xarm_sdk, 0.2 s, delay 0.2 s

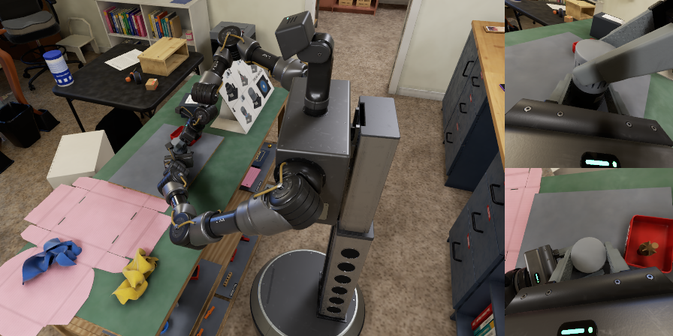R 604 -208 91, 67 7 -74, 10 -99 0, 56. L 600 -206 39, 31 -89 -33, -94 -33 0, 58. Base. Camera 37 776 968, 18 -70 -69, -98 -21 -4
right.set_servo_cartesian([603.8, -208.2, 91.1, -179.7, -42.6, 5.6])
right.set_gripper_position(436)
left.set_servo_cartesian([600.2, -205.7, 38.6, 179.8, -70.4, -70.4])
left.set_gripper_position(445)
base.move(0.0, 0.0, 0.0)

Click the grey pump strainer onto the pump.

right.set_servo_cartesian([604.0, -209.1, 91.2, -179.7, -42.6, 5.5])
right.set_gripper_position(587)
left.set_servo_cartesian([600.1, -204.9, 38.8, 179.7, -70.5, -70.4])
left.set_gripper_position(569)
base.move(0.1, 0.0, 0.0)
